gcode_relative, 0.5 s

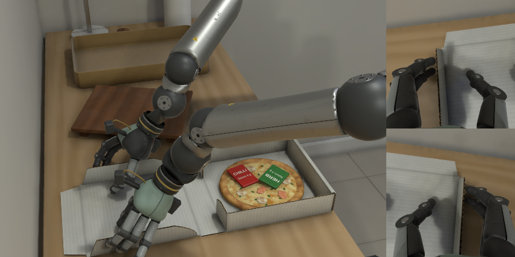R 796 -110 30, 64 3 -77, 17 -98 11, 58, tips 0 -40 145, 23 38 147, 0 36 147, -23 102 129. L 793 85 30, 63 -1 -78, -15 -98 -11, 62, tips 0 41 145, 23 -38 146, 0 -38 147, -23 -103 129. Base. Camera 817 842 791, -19 -81 -56, -97 23 -1

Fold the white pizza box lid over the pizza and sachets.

T1 G91 G1 X1.8 Y0.2 Z24.6 A3.1 B0.4 C-3.0 S55.1
T1 M100 (thumb) 0.0 1.7 0.3
T1 M100 (index) 0.0 -1.6 0.0
T1 M100 (middle) 0.0 -1.4 0.1
T1 M100 (ring) 0.0 0.7 0.2
T2 G91 G1 X3.8 Y18.1 Z1.0 A-3.5 B0.0 C1.0 S50.8
T2 M100 (thumb) 0.0 -4.4 0.0
T2 M100 (index) 0.0 5.4 0.0
T2 M100 (middle) 0.0 4.3 -0.3
